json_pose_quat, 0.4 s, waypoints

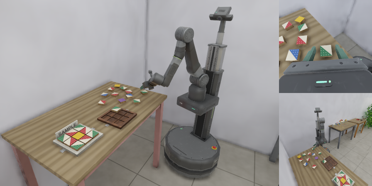R 424 -274 64, -18 -77 -62, -97 22 0, 67. Base. Camera 1351 738 666, -59 -69 -43, -76 65 1
{"arm": {"position": [0.424, -0.274, 0.064], "rotation": [0.341, 0.560, -0.704, 0.272], "gripper": 0.067}, "base": [0.000, 0.000, 0.000]}

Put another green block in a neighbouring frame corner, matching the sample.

{"arm": {"position": [0.422, -0.287, 0.030]}}
